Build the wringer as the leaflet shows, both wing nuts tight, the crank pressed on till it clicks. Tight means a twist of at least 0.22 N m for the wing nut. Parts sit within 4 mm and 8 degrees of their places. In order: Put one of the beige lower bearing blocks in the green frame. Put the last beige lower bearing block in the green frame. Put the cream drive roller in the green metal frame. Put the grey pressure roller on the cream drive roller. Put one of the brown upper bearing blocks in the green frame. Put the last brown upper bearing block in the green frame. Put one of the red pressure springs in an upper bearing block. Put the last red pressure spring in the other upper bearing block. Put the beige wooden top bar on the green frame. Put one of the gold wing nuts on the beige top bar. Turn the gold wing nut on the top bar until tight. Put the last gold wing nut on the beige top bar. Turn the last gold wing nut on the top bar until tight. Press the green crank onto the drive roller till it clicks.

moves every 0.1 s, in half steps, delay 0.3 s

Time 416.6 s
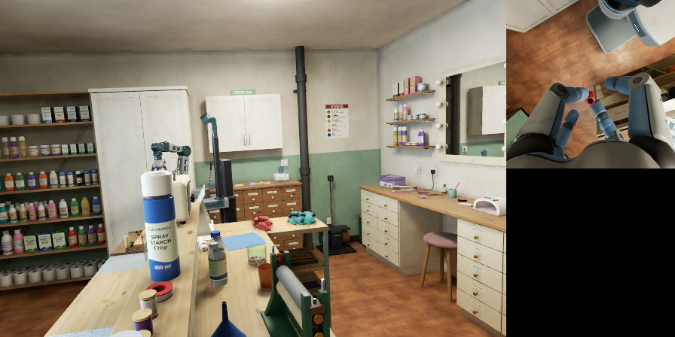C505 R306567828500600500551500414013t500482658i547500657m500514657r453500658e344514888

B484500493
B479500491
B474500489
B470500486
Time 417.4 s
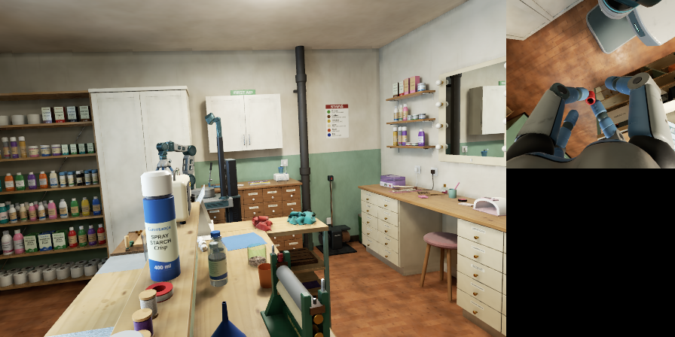C505 R315567837500600500546500411013t500482658i547500657m500514657r453500658e356514895

B449501472
B445501470
B442501466
R501498503 B439502464
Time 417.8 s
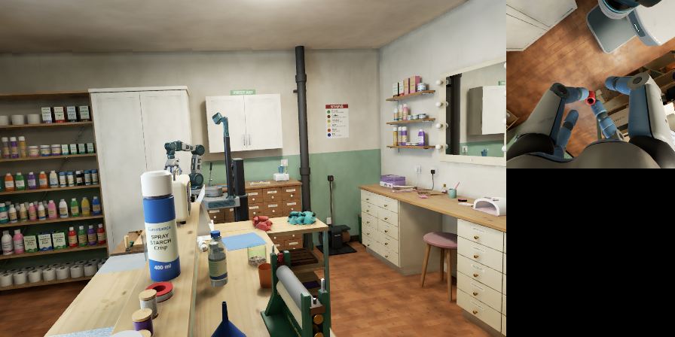C505 R328567849500600500539500408013t500482658i547500657m500514657r453500658e374514903

B436502461
B433502461
B432502461
B430502459
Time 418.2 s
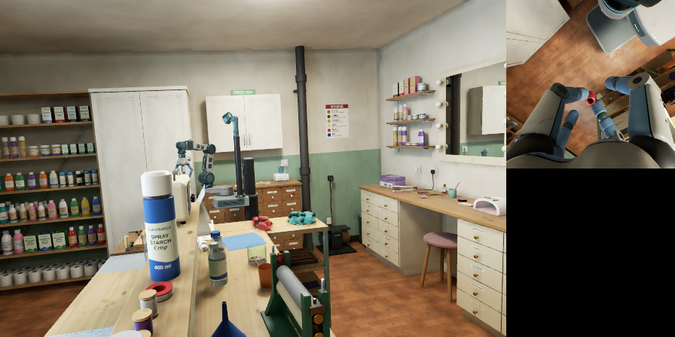C505 R348567863500600500530500405013t500482658i547500657m500514657r453500658e399514913

B428503457
B427503456
B426503457
B426503457
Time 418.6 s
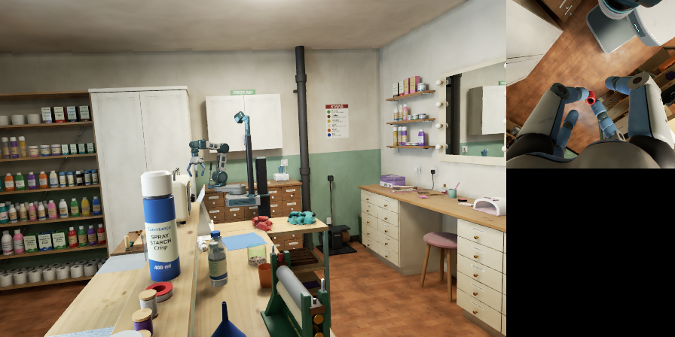C505 R374567877500600500518500402013t500482658i547500657m500514657r453500658e430514920

B425503456
B425503457
B426503458
B428503457
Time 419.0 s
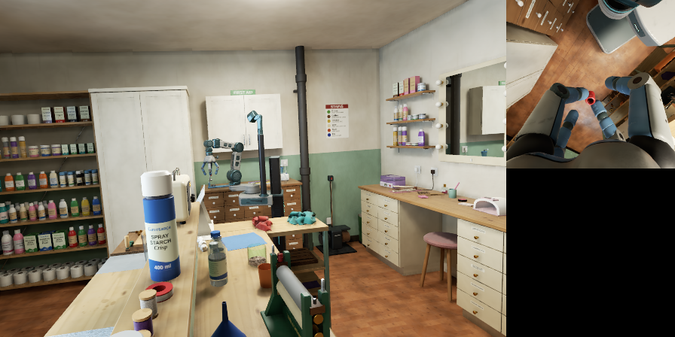C505 R403566889500600500505500400013t500482658i547500657m500514657r453500658e465514924

B429503458
B430503459
B431503461
B433503463
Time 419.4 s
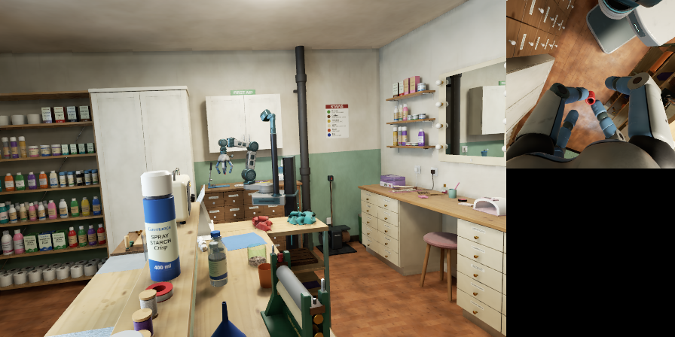C505 R433566897500600500492500400013t500482658i547500657m500514657r453500658e499514923

B436503464
B440502466
B443502468
B445502469
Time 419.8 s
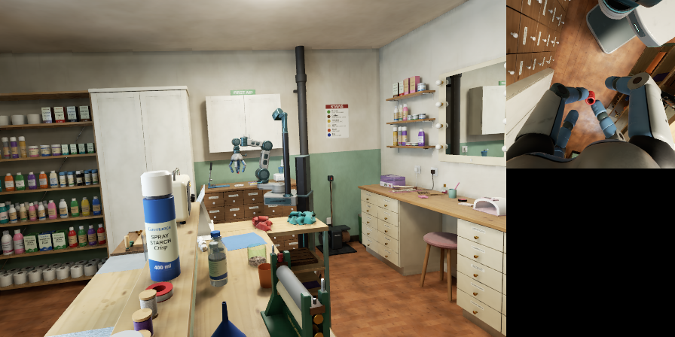C505 R462566900500600500479500402013t500482658i547500657m500514657r453500658e531514918

B449502470
R500500500 B453502474
B457501477
B461501480
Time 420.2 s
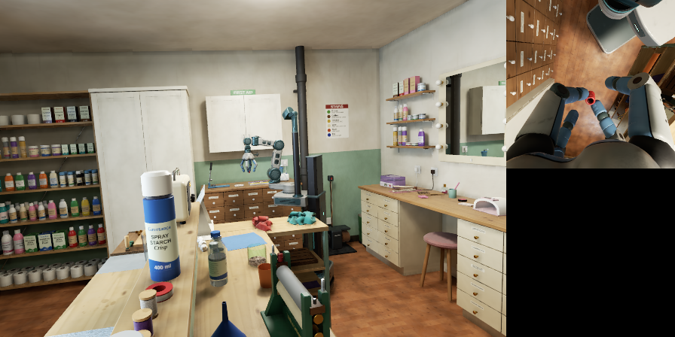C505 R487566901500600500469500405013t500482658i547500657m500514657r453500658e557514911

B466501482
R498500499 B470501484
B475501488
B480500491
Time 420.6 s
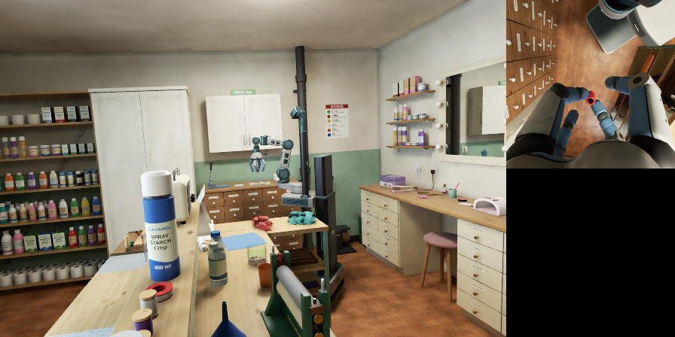C505 R506566899500600500462500408013t500482658i547500657m500514657r453500658e576514904

B484500494
B489500495
B495500496
hold
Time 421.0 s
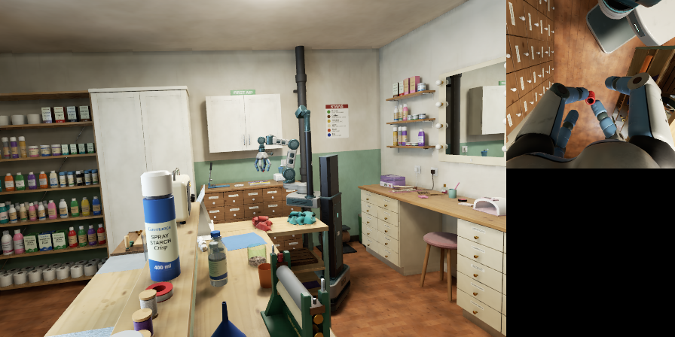C505 R516566897500600500458500409013t500482658i547500657m500514657r453500658e587514899

hold
B499500499
B496500497
B491500494
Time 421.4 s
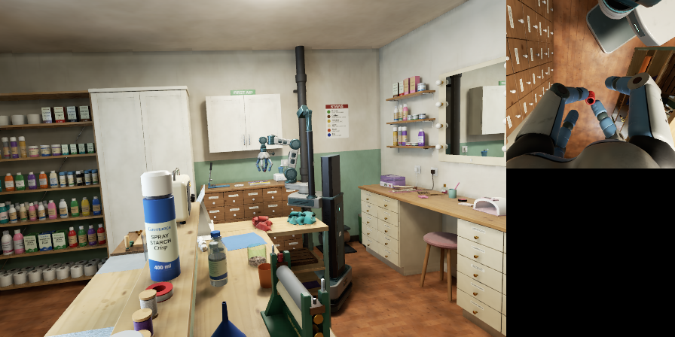C505 R519566896500600500457500410013t500482658i547500657m500514657r453500658e590514898

B487500489
B482500487
B478500484
B474500482
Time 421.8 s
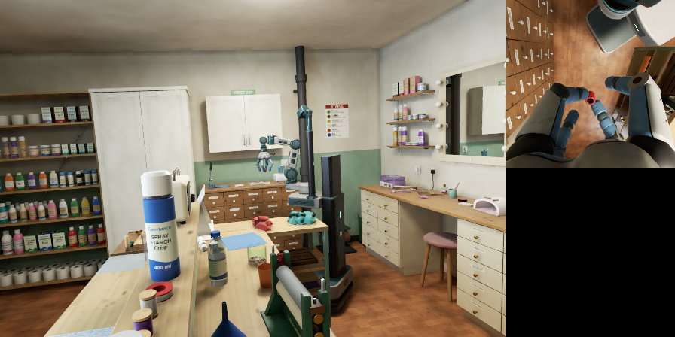C505 R520567896500600500456500410013t500482658i547500657m500514657r453500658e592514897

B469500478
B465501474
B461501470
B457501468
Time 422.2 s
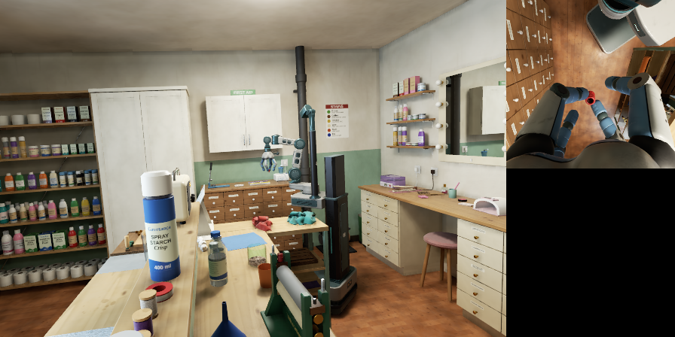C505 R530567895500600500452500413013t500482658i547500657m500514657r453500658e601514893

B454501465
B450502461
R501500503 B447502458
B444502457
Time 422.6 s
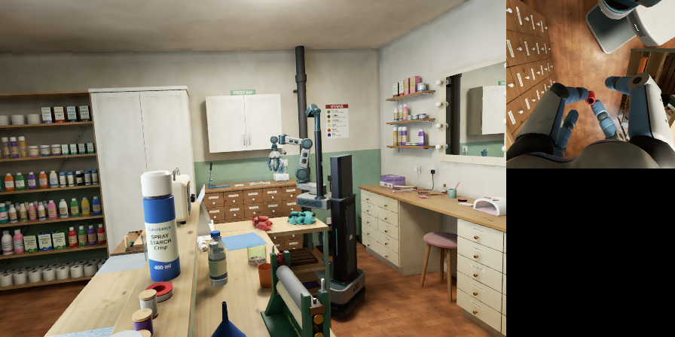C505 R546567893500600500444500417013t500482658i547500657m500514657r453500658e617514884

B441502455
B438503452
B435503449
B433503449
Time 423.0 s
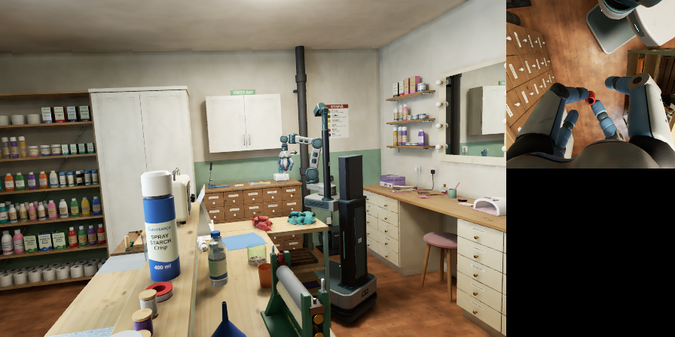C505 R569567887500600500434500425013t500482658i547500657m500514657r453500658e637514869

B431503448
B430504445
B428504444
B427504444
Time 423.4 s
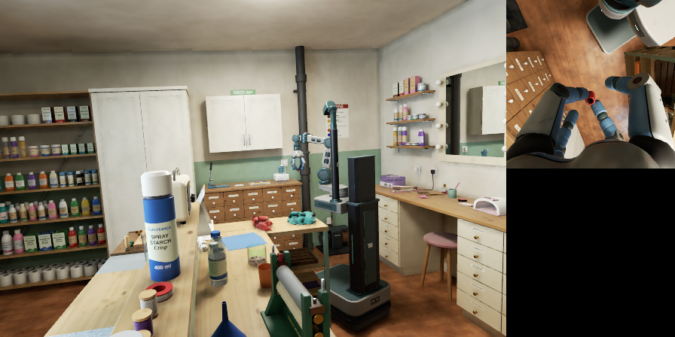C505 R595567877500600500423500436013t500482658i547500657m500514657r453500658e660514848

B426504444
B426504443
B425504443
B425505443
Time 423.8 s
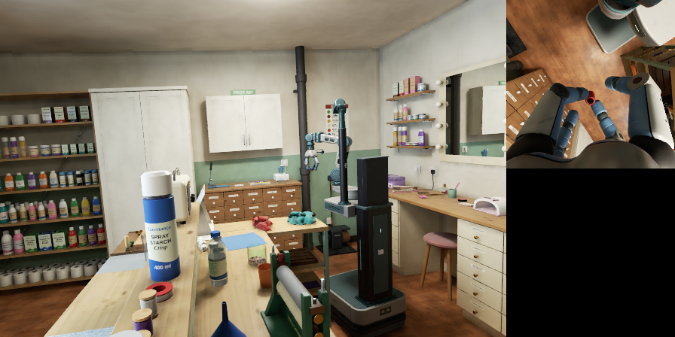C505 R622567860500600500414500450013t500482658i547500657m500514657r453500658e681514821

B425505443
B426504445
B427504446
B428504444
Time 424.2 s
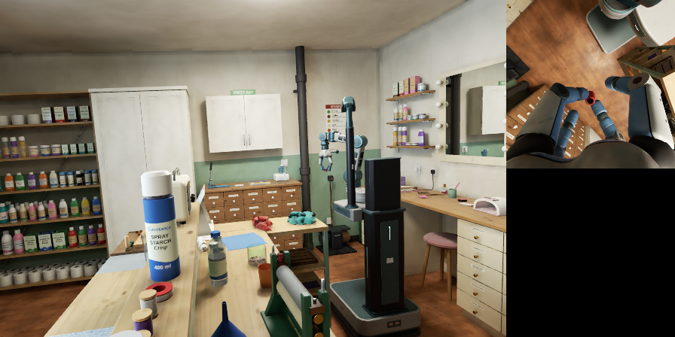C505 R646567839500600500406500466013t500482658i547500657m500514657r453500658e698514790

B429504445
B431504447
B433504449
B434504451
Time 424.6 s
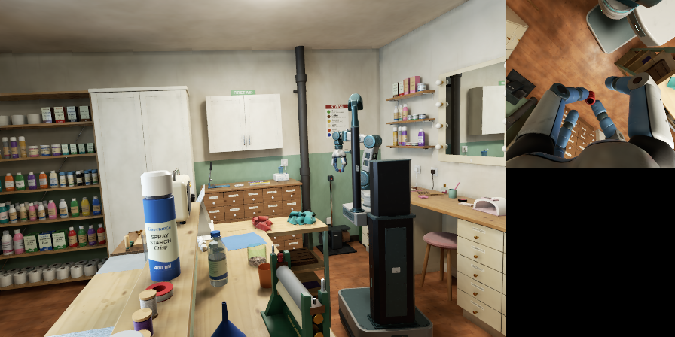C505 R666567813500600500402500483013t500482658i547500657m500514657r453500658e708514756

B437503454
B440503457
B442503458
B445503460
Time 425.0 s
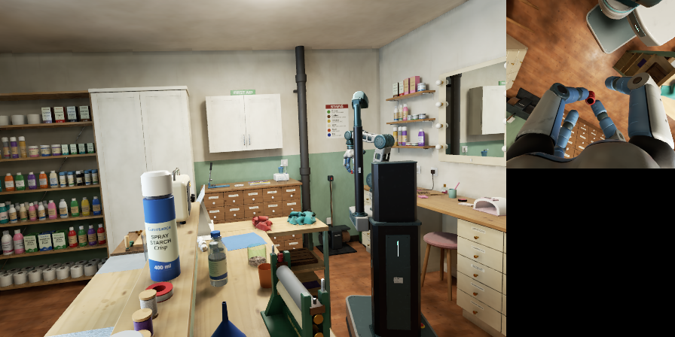C505 R681567787500600500400500499013t500482658i547500657m500514657r453500658e713514724

B449502464
B452502467
B456502469
B460501472
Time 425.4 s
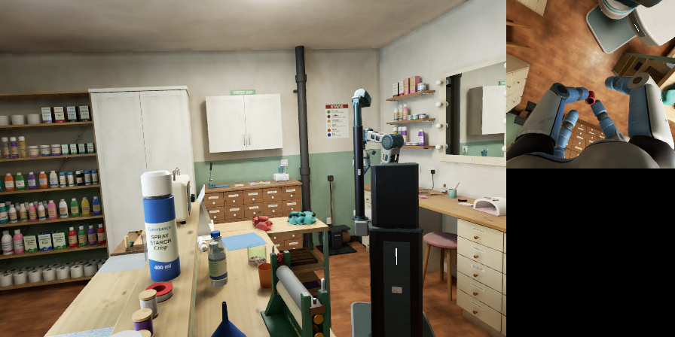C505 R690566763500600500401500513013t500482658i547500657m500514657r453500658e713514696

R499500502 B463501477
R497500501 B467501478
B472501481
B476500486
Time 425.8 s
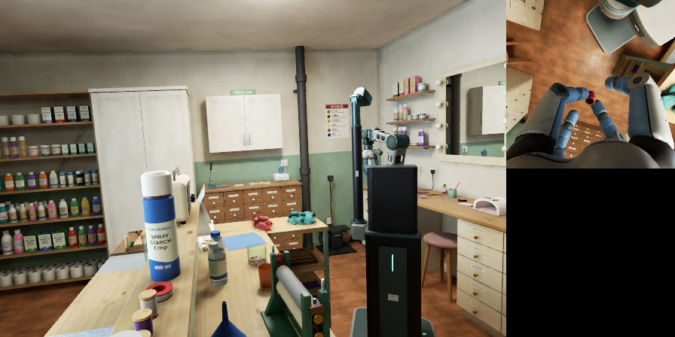C505 R694566744500600500403500524013t500482658i547500657m500514657r453500658e710514675

B480500489
B485500490
B489500492
B494500495
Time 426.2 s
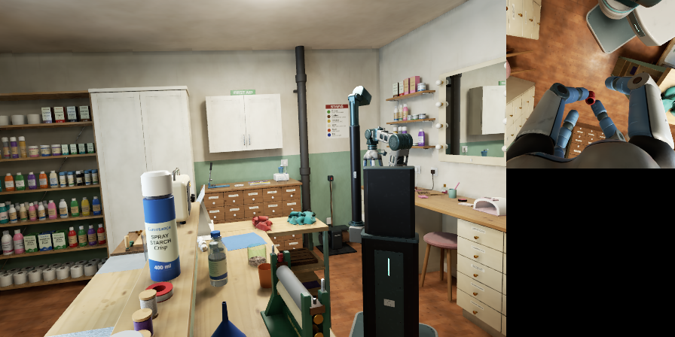C505 R695566731500600500405500530013t500482658i547500657m500514657r453500658e706514661

hold
R499500502
hold
hold
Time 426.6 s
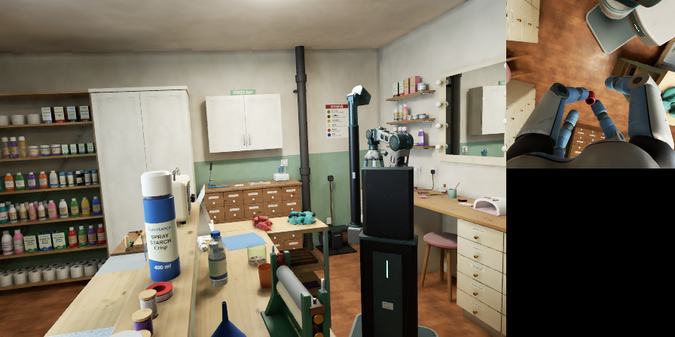C505 R695566726500600500405500532013t500482658i547500657m500514657r453500658e705514656

hold
hold
hold
hold
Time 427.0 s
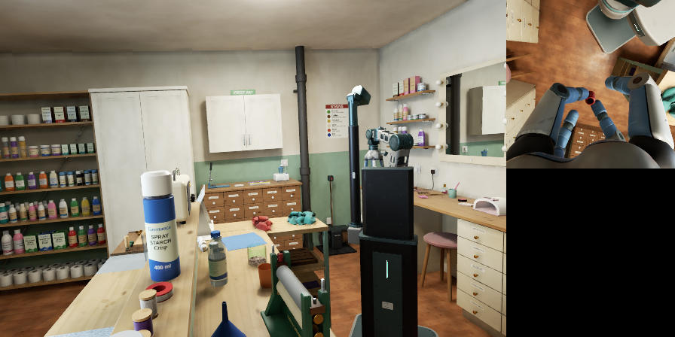C505 R695566726500600500405500532013t500482658i547500657m500514657r453500658e705514656

B499500501
B496500505
B490500511
B483500519
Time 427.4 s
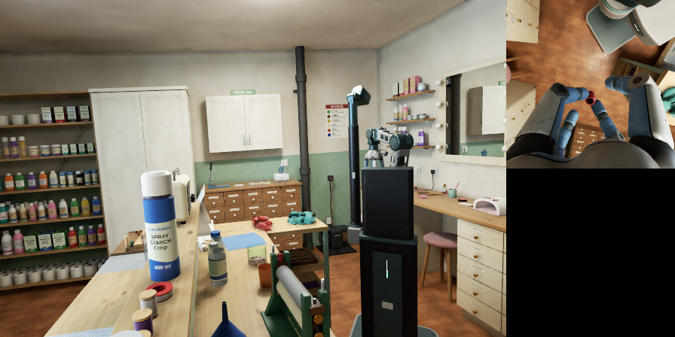C505 R695566726500600500405500532013t500482658i547500657m500514657r453500658e705514656

B477499527
B471499535
R498500499 B465498540
B459498544
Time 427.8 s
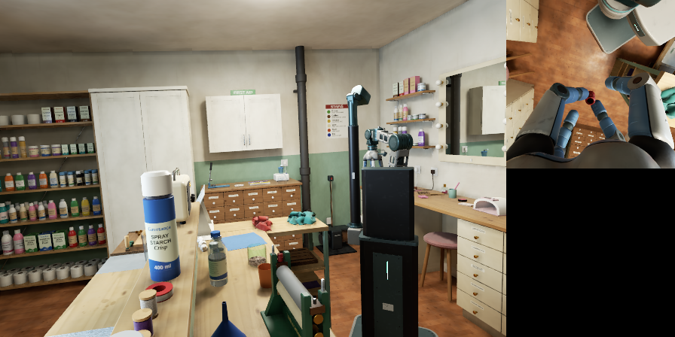C505 R691567723500600500405500530013t500482658i547500657m500514657r453500658e702514653

B454498549
R498498499 B449497554
B445496560
B440496563
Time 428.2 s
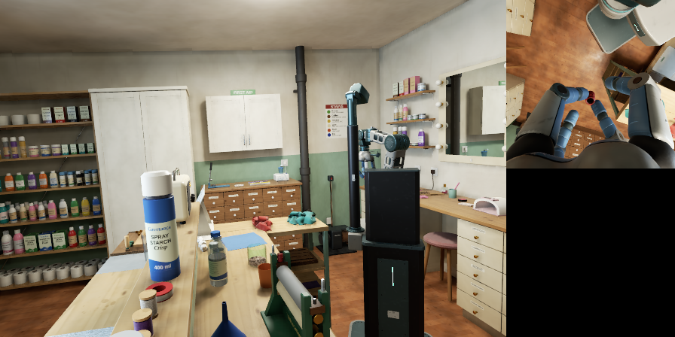C505 R673567711500600500402500519013t500482658i547500657m500514657r453500658e692514643

B437496564
B434495567
B431495571
B429495571
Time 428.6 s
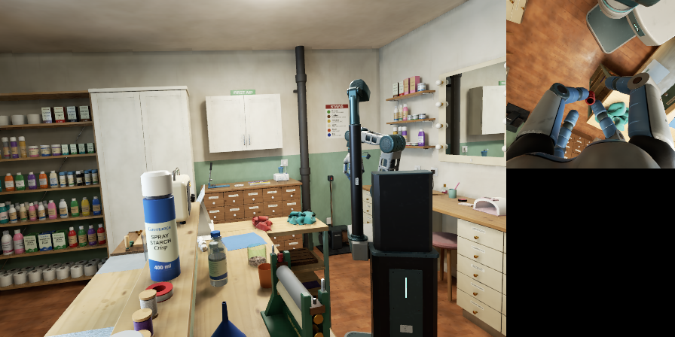C505 R647566688500600500400500502013t500482658i547500657m500514657r453500658e678514624

B428494572
B428494573
B427494572
B427495571
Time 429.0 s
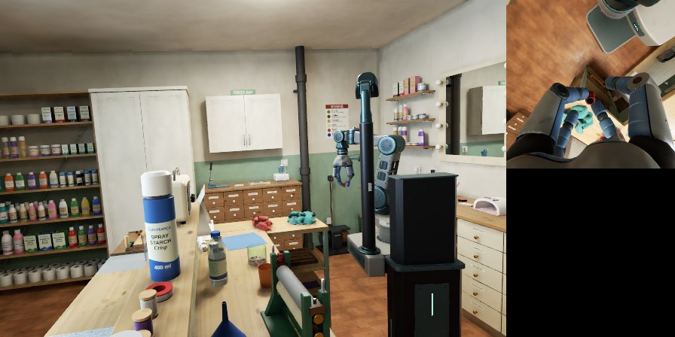C505 R621566654500600500402500481013t500482658i547500657m500514657r453500658e665514598

B429495571
B431495570
B432495569
B434495565
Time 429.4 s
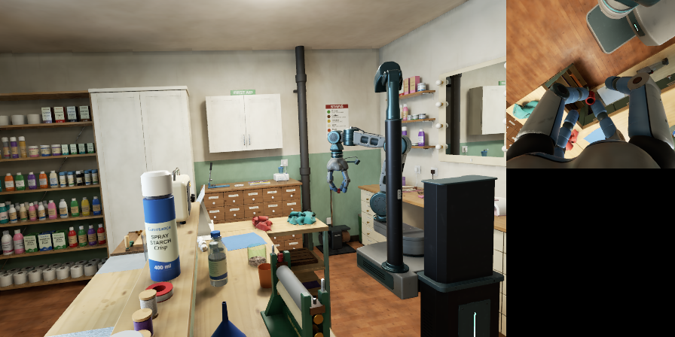C505 R603566612500600500409500459013t500482658i547500657m500514657r453500658e658514567

B438495562
B442496558
B446496553
R502500501 B450497548
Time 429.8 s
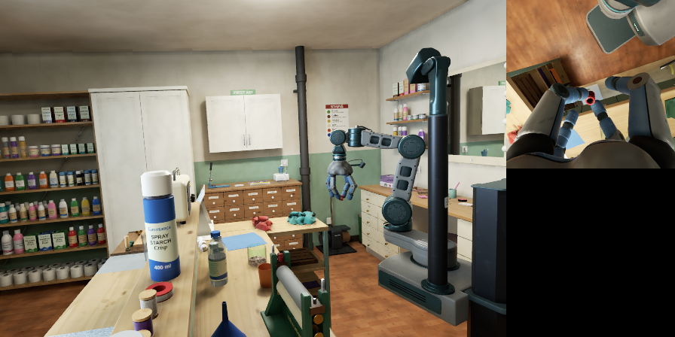C505 R595566569500600500420500440013t500482658i547500657m500514657r453500658e659514538

B455497543
B461498537
B467498532
B472498525
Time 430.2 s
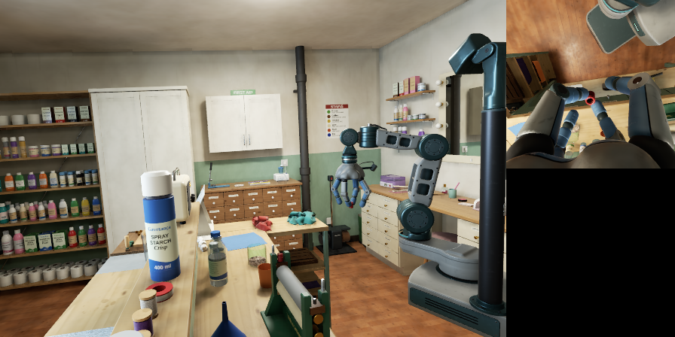C505 R595566535500600500431500427013t500482658i547500657m500514657r453500658e663514515

B478499518
R501500503 B485499509
B492499505
hold
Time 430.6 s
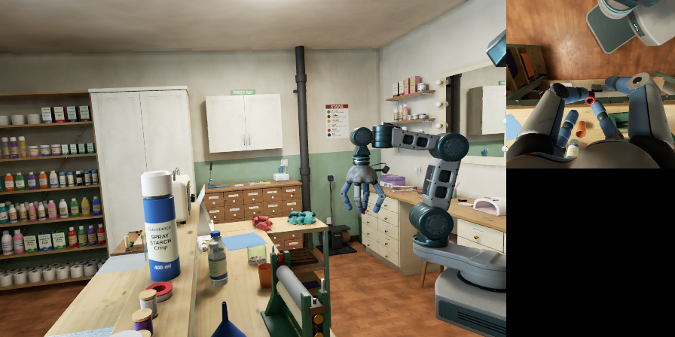C505 R598566513500600500440500420013t500482658i547500657m500514657r453500658e668514501

hold
hold
hold
B500500500
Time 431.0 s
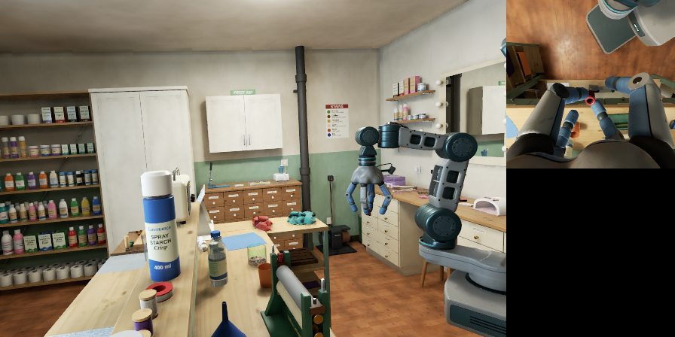C505 R601566508500600500441500419013t500482658i547500657m500514657r453500658e671514497

B503500505
B511500517
B520501536
R496502501 B528502555
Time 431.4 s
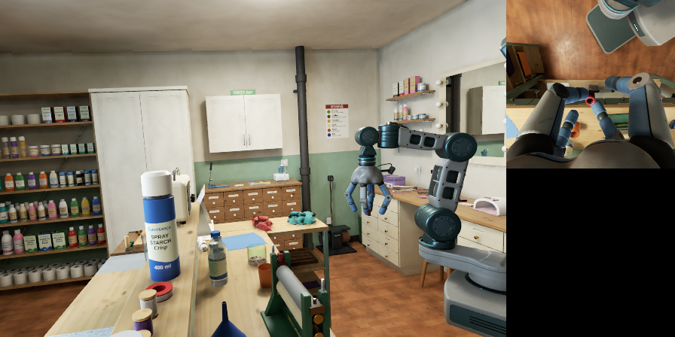C505 R600566508500600500441500419013t500482658i547500657m500514657r453500658e671514497

B535503568
B539503574
B541504576
B541504575
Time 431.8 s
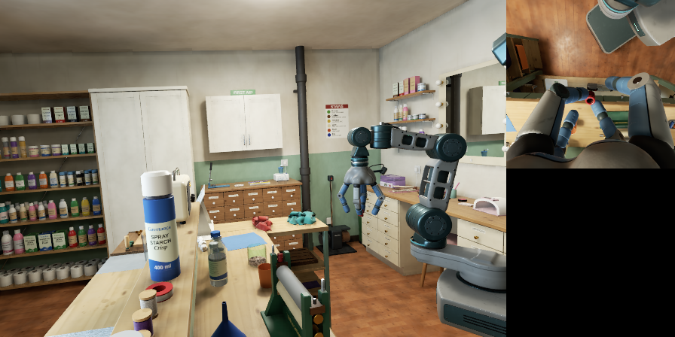C505 R591566506500600500448500415013t500482658i547500657m500514657r453500658e662514501

B538504568
B532503557
B525502543
B517502527
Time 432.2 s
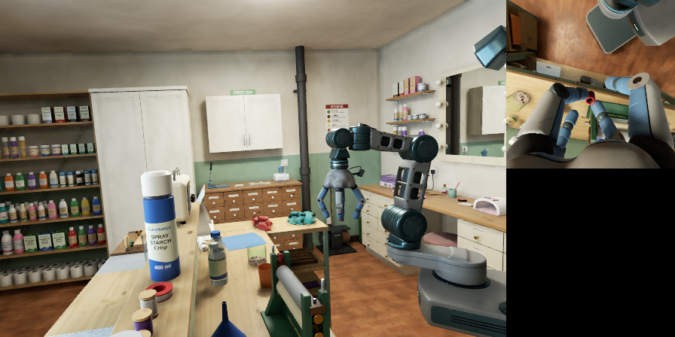C505 R570566495500600500467500406013t500482658i547500657m500514657r453500658e640514504

B508502512
R501498503
hold
hold
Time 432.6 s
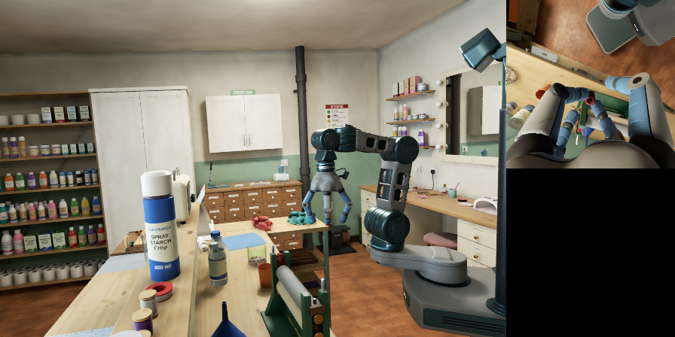C505 R558567485500600500480500402013t500482658i547500657m500514657r453500658e626514504

R500502500
hold
hold
hold
